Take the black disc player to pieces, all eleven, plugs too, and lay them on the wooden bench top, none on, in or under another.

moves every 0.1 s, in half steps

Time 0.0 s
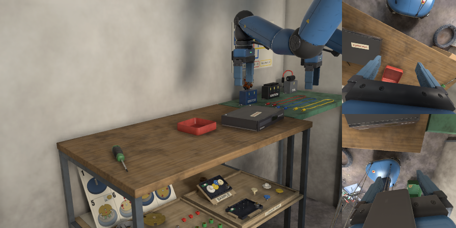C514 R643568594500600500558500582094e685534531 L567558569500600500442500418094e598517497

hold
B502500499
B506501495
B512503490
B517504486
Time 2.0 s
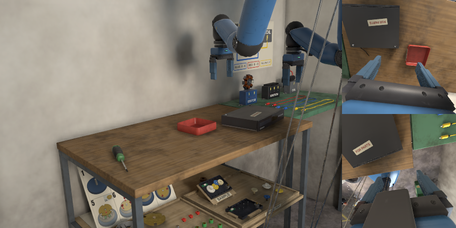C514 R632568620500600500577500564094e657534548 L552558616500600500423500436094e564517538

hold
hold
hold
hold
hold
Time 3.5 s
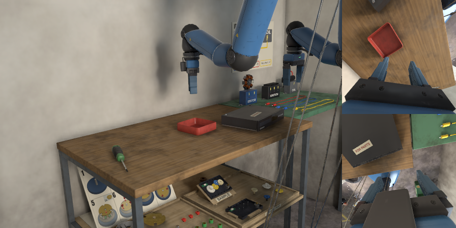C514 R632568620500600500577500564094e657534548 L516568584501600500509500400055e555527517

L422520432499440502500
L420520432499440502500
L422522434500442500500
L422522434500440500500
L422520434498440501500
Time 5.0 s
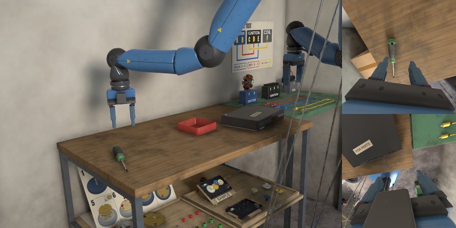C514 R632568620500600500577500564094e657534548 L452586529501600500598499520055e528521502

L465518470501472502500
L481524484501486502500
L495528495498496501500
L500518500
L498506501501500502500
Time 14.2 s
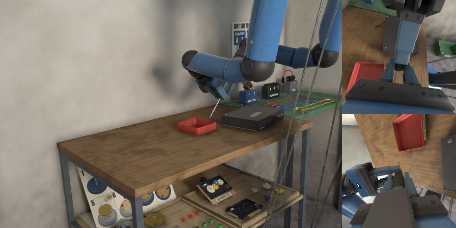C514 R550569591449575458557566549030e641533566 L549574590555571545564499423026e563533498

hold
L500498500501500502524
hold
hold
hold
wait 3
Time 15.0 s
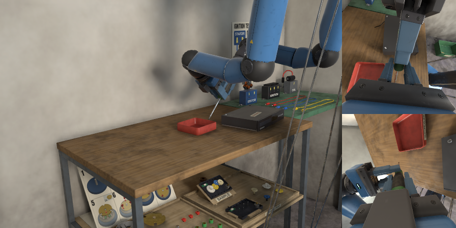C514 R550569591449575458557566548030e641533566 L549574590555571545563500423038e563533499

R500498500
hold
hold
L495494497
L487482489
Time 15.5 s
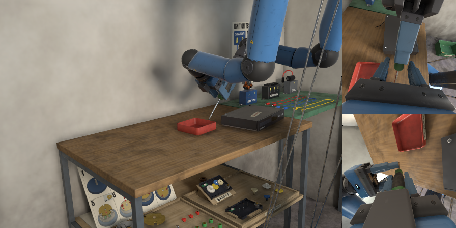C514 R550569591449575458558566548030e641533566 L548574590554571545564500423050e563533498

L476470481
L470460475
L470462475
L478472481
L487482489
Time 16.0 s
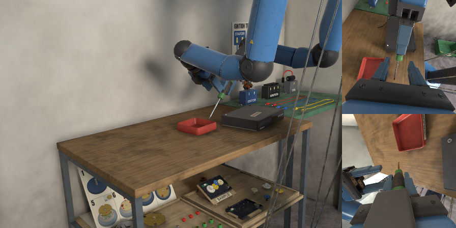C514 R550569591449575458558566548030e641533566 L541564584554571545564500423050e561533498

L495490495
hold
hold
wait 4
R504494507503508489500
R506490515508514475500
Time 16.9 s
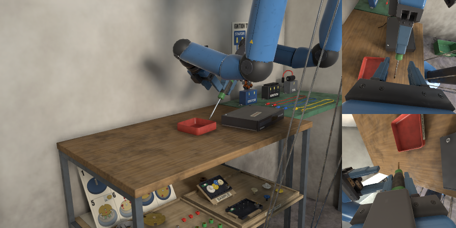C514 R550569592451577460561563547030e641533566 L541564583554571545564500423050e561533498

R508484523512518466500
R509480527514524459500
R510478528518528458500
R510478528520528459500
R512476530522528459500
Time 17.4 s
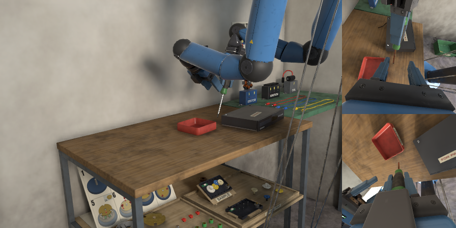C514 R553564599476595481588529537030e632530569 L541564583554571545564500423050e561533498

R512478530523532461500
R510480530519550472500
R508484529516568481500
R504490524508580490500
R503496520501588498500
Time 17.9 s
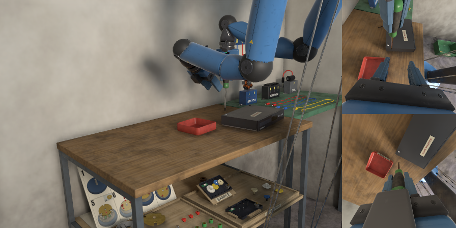C514 R555559607497600501599503487030e624527571 L541564583554571545564500423050e561533498

R503498520498590501500
R503500520498592501500
R503500518498592501500
R505498517498592501500
R505498517498592501500
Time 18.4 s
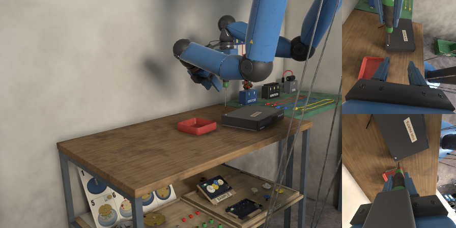C514 R556559612498600501553502415030e622526573 L541564583554571545564500423050e561533498

R503500518498592501500
R503498518498592501500
R503498518500588500500
R502500514500570500500
R502500508500548500500
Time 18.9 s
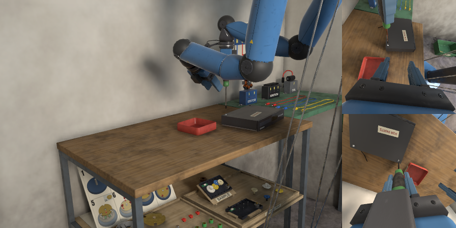C514 R557559617499600501475501403030e621525576 L541564584554571545564500423050e561533498

R501498504500526500500
R501498502500512500500 L499498498
hold
hold
R500498500500500500500
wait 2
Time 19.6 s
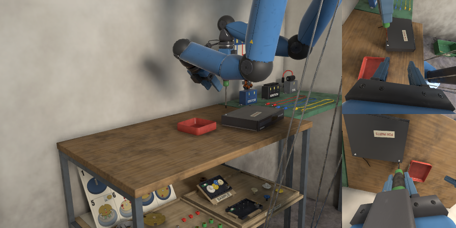C514 R557559618499600501463501407030e621525576 L541563583554571545564500423050e561533498

R500510500498504499500
R498522499498506499500
R498522499
R500518500
R500512500
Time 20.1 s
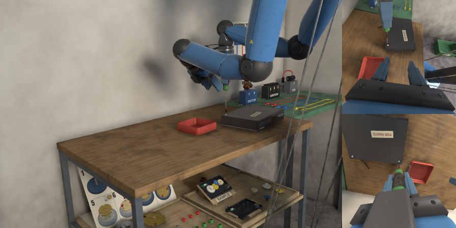C514 R556564618500600500460500408030e621525576 L541563583554571545564500423050e561533498

R502510499
R502508499
R500508500
R500506500 L500500500
R500506500
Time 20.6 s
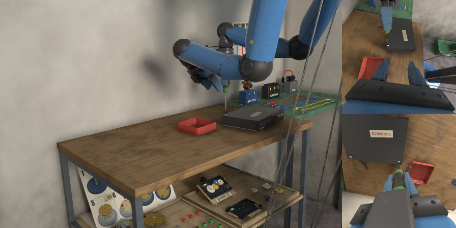C514 R556566618500600500460499408030e622526576 L541563583554571545564500423050e561533498

R502506499
hold
hold
hold
R500506500499452498500
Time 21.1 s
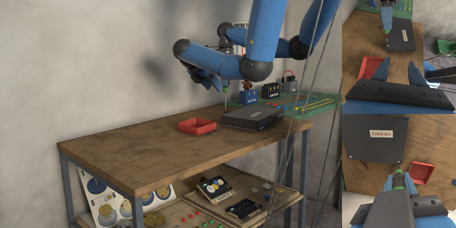C514 R556566618500600500465500406030e622526576 L541563583554571545564500423050e561533498

R500508500499406498500
R502508501500390500500
R502506501500388500500
R501508502500388500500
R501508502500388500500
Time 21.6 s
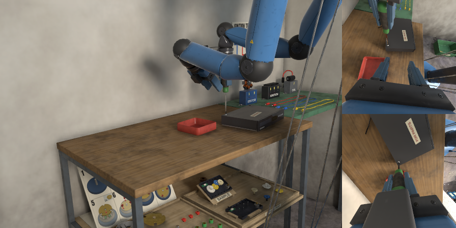C514 R556566618500600500563500422030e622526576 L541563583554571545564500423050e561533498

R501506502500386500500
R500506500502386499500
R500506500502388499500
R501506502500388500500
R501506502500388500500
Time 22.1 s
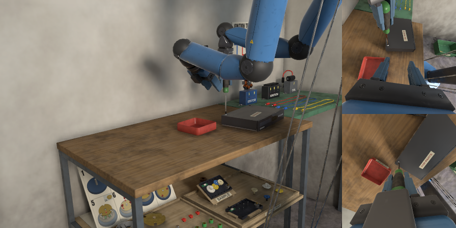C514 R556566618500600500598500517030e622526576 L541563583554571545564500423050e561533498

R500506500500388500500
R500506500500388500500
R500506500500388500500
R500506500500386500500
R500506500500386500500
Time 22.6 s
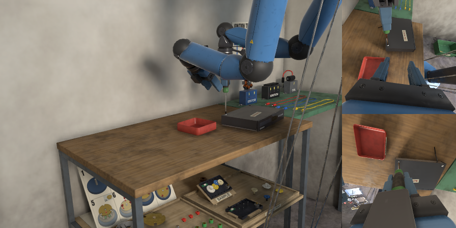C514 R556566618500600500533500595030e622526576 L541563583554571545564500423050e561533498

R500506500500388500500
R500506500500388500500
R500506500500388500500
R499506498500388500500
R499506498500388500500
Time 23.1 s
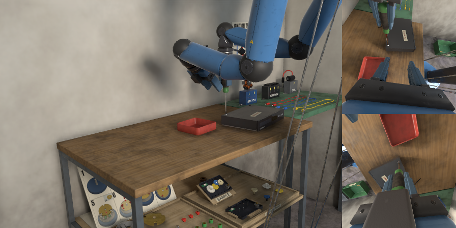C514 R556566618500600500434500575030e622526576 L541563583554571545564500423050e561533498

R502506499498388501500
R502506499498388501500
R502506499500386500500
R502506499500386500500
R502506499500388500500
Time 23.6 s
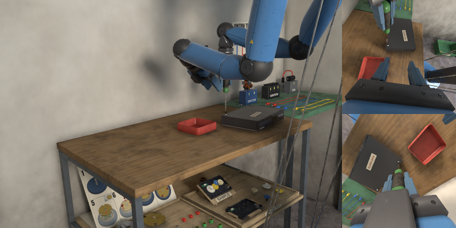C514 R556566618500600500402500478030e622526576 L541563583554571545564500423050e561533498

R502506499500388500500
R500506500499396498500
R500506500499434498500
hold
R502506499500496500500
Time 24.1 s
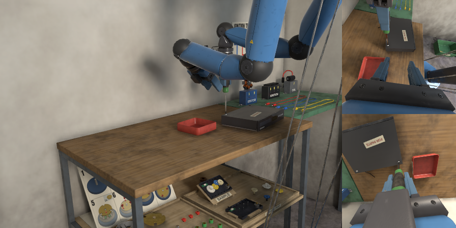C514 R556566618500600500432500426030e622526576 L541563583554571545564500423050e561533498

hold
R502504499
R500498500
R500490500500508500500
R500488500500548500500
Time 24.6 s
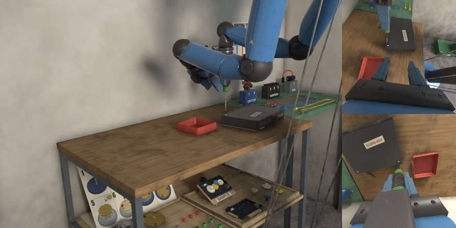C514 R556565618500600500427500431030e622526576 L540564583554571545564500423050e561533498

R500492500500590500500
R499498498499608498500
R499500498500612500500
R500500500500614500500
R500498500500612500500
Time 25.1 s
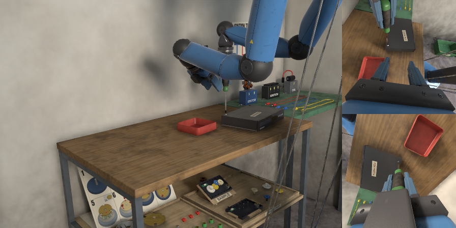C514 R556565618500600500404500528030e622526576 L541563583554571545564500423050e561533498

R500498500500612500500
R500500500500614500500
R500500500500614500500
R500498500500612500500
R500498500500612500500
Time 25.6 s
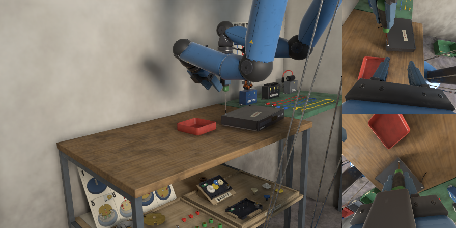C514 R556565618500600500478500598030e622526576 L541563583554571545564500423050e561533498

R500498500500612500500
R500500500500614500500
R500500500500614500500
R500498500500614500500
R500498500500612500500
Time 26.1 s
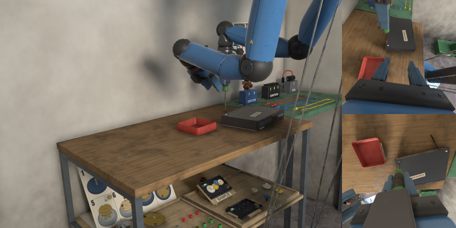C514 R556565618500600500576500565030e621525576 L541564583554571545564500423050e561533498

R502498499500612500500
R502500499500614500500
R502500499500614500500
R502500499500614500500
R500498500500612500500
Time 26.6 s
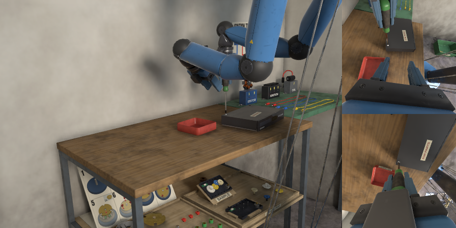C514 R556565618500600500593500464030e622525576 L541564583554571545564500423050e561533498

R500500500500604500500
R500506500500566500500
R502512499500516500500
R500508500500456500500
R500504500502410501500
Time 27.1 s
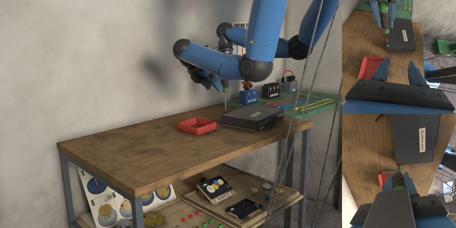C514 R556566618500600500586500450030e622525576 L541563583554571545564500423050e561533498

R500504500501390502500
R499504502500384500500
R499504502500384500500
R498504501500384500500
R498504501501386502500
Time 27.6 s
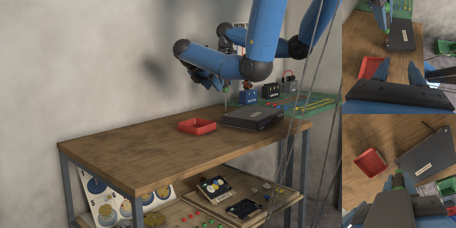C514 R556566618501600500585500552030e621525576 L541563583554571545564500423050e561533498

R500504500501386502500
R500504500501384502500
R498504501501384502500
R498504501500384500500
R498504499500384500500
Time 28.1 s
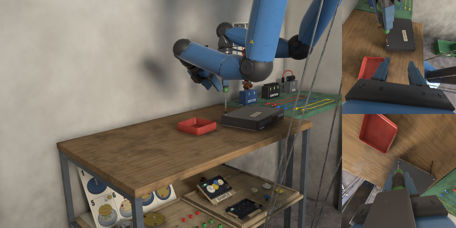C514 R556566618501600500494500600030e621525576 L541563583554571545564500423050e561533498

R499504498501386502500
R499504498501386502500
R500504500501384502500
R500504500498384501500
R500504500498384501500
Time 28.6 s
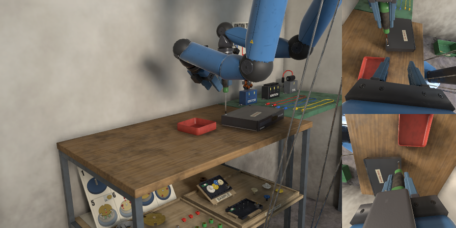C514 R556566618500600500415500552030e622526576 L541563583554571545564500423050e561533498

R499504498500384500500
R499504498500386500500
R502504499500386500500
R502504499498384501500
R502504499498392501500
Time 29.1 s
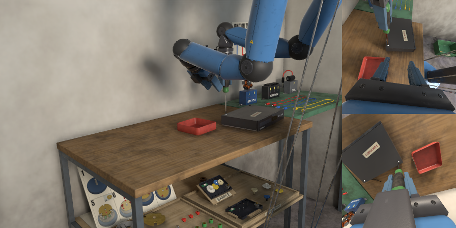C514 R556566618500600500419500441030e622526576 L541563583554571545564500423050e561533498

R500504500500432500500
hold
hold
R500504500500498500500
hold
R502502499
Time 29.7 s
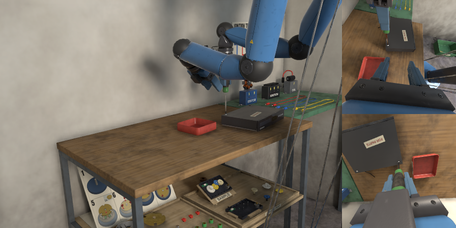C514 R556566618500600500433500426030e622526576 L541563583554571545564500423050e561533498

R502496499
R500490500500508500500
R500490500500548500500
R500494500500590500500
R500498500500608500500
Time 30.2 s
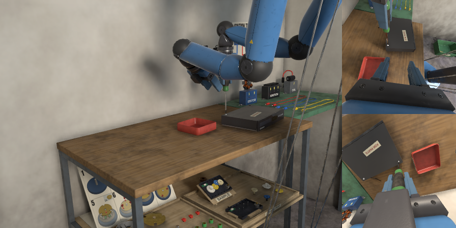C514 R556565618500600500411500454030e622526576 L541563583554571545564500423050e561533498

R500498500500612500500
R499498498500612500500
R499500498500614500500
R500500500500614500500
R500500500500612500500
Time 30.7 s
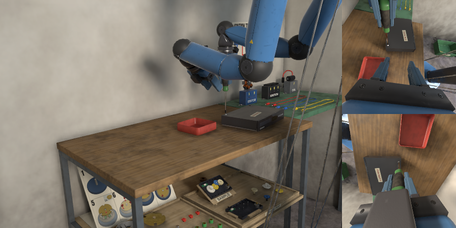C514 R556565618500600500418500557030e622526576 L541564583554571545564500423050e561533498

R500498500500612500500
R500498500500614500500
R500498500500614500500
R500500500500612500500
R500500500500612500500
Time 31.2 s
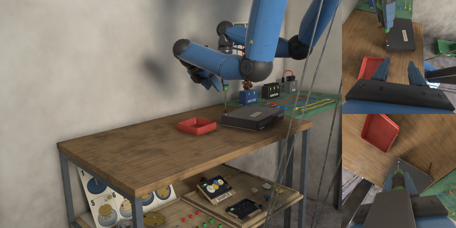C514 R556565618500600500511500599030e622525576 L541564583554571545564500423050e561533498

R500498500500614500500
R500498500500614500500
R502498499500614500500
R502498499500612500500
R500500500500614500500
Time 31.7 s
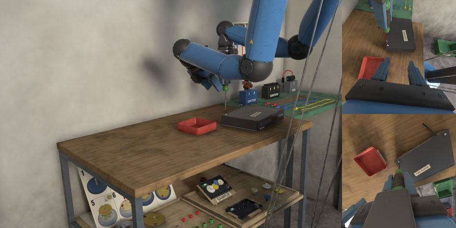C514 R556565618500600500593500538030e621525576 L541564583554571545564500423050e561533498

R500500500500614500500
R500498500501612502500
R502498499501612502500
R502500499500606500500
R502508499500566500500
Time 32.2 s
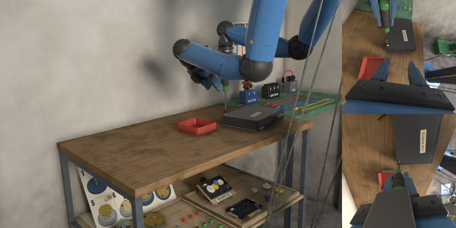C514 R556565618500600500578500438030e622526576 L541564583554571545564500423050e561533498

R500512500500516500500
R500510500500456500500
R500504500500408500500
R500504500500390500500
R498504501500386500500
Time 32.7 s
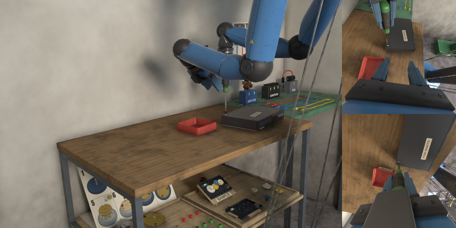C514 R556566618500600500598500479030e622526576 L541563583554571545564500423050e561533498

R498504501500386500500
R500504500501386502500
R500504500501384502500
R498504501501384502500
R498504501500384500500
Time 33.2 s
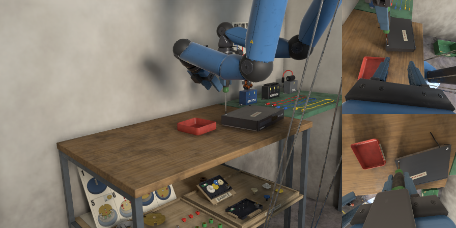C514 R556566618500600500565500576030e622526576 L541563583554571545564500423050e561533498

R498504501500384500500
R498504501501386502500
R500504500501386502500
R500504500501384502500
R500504500501384502500
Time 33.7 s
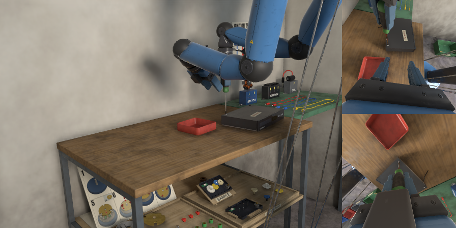C514 R556566618500600500463500593030e622526576 L541563583554571545564500423050e561533498

R500504500500386500500
R500504500500386500500
R500504500500384500500
R500504500500384500500
R500504500501384502500
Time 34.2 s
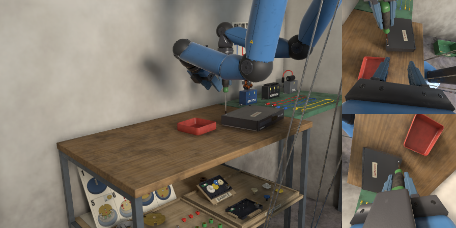C514 R556566618500600500401500511030e621525576 L541563583554571545564500423050e561533498

R500504500501384502500
R500504500500386500500
R500504500500394500500
R500504500500432500500
hold
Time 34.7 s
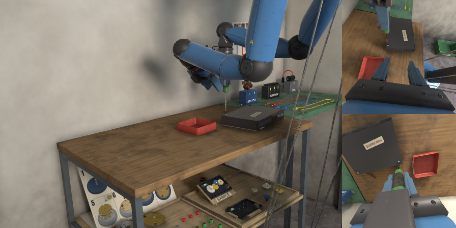C514 R556566618500600500431500428030e622526576 L541563583554571545564500423050e561533498

hold
hold
R500496500
R500490500500506500500
R500490500500546500500
R500494500500590500500
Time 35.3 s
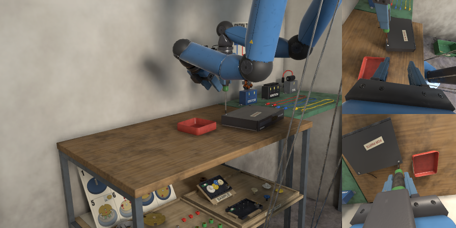C514 R556565618500600500422500437030e621526576 L541564583554571545564500423050e561533498

R502498499500610500500
R500498500500612500500
R499500498500612500500
R499500498500612500500
R500498500500614500500
